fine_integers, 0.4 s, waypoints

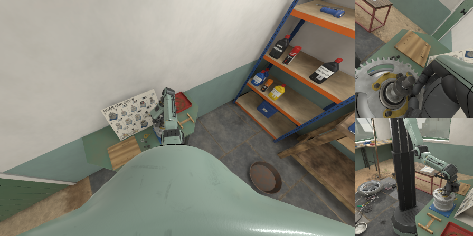R 611 106 141, 4 -9 -100, -43 90 -10, 0, tips 22 41 129, 25 68 131, 8 52 83, -14 49 74. Base. Head -3 58. Camera 98 -3 992, 53 -3 -85, -5 -100 0
61109,10566,14094,-6841,30412,-1450,10,2210,4114,12881,2470,6832,13110,814,5236,8312,-1354,4900,7393,0,0,0,-547,10132

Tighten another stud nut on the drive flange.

61179,10252,13982,349,31322,-1436,0,2308,4976,12535,2568,6036,12712,815,5351,7863,-1376,5000,7043,-1,0,-1,-544,10130
